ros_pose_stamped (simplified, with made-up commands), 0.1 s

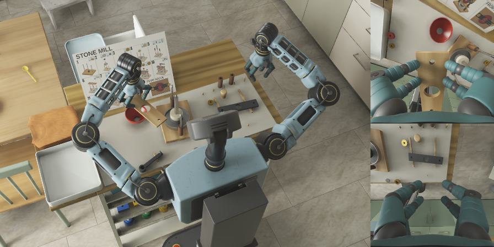R 403 -353 301, 0 0 -100, 0 -100 0, 36, tips 19 -26 131, 19 26 131, -19 26 131, -19 -26 131. L 491 146 261, 0 -1 -100, 39 -92 1, 40, tips 19 28 115, 19 -28 115, -19 -28 116, -19 28 115. Base. Camera -530 360 1649, 51 -21 -83, -38 -92 1
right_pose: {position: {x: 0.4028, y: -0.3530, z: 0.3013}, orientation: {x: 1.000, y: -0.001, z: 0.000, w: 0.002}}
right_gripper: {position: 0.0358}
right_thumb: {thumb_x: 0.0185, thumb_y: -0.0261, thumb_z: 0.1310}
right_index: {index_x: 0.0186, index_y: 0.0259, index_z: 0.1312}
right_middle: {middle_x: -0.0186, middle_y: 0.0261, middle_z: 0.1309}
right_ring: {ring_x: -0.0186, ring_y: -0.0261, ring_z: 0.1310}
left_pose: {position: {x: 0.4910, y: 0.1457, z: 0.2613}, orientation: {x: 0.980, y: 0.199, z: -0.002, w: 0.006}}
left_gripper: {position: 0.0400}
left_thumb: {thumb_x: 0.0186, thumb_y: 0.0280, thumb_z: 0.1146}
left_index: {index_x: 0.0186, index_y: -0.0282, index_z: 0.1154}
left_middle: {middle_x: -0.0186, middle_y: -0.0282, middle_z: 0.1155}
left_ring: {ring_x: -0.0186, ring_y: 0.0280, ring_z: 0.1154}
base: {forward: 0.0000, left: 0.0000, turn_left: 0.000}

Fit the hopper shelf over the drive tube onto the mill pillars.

right_pose: {position: {x: 0.4028, y: -0.3599, z: 0.2991}, orientation: {x: 1.000, y: -0.001, z: 0.000, w: -0.001}}
right_middle: {middle_x: -0.0186, middle_y: 0.0262, middle_z: 0.1309}
left_pose: {position: {x: 0.4909, y: 0.1390, z: 0.2621}, orientation: {x: 0.980, y: 0.199, z: -0.002, w: 0.004}}
left_gripper: {position: 0.0251}
left_thumb: {thumb_x: 0.0186, thumb_y: 0.0161, thumb_z: 0.1088}
left_index: {index_x: 0.0186, index_y: -0.0091, index_z: 0.1054}
left_middle: {middle_x: -0.0186, middle_y: -0.0091, middle_z: 0.1046}
left_ring: {ring_x: -0.0186, ring_y: 0.0091, ring_z: 0.1055}
base: {forward: 0.0000, left: -0.0402, turn_left: -0.002}
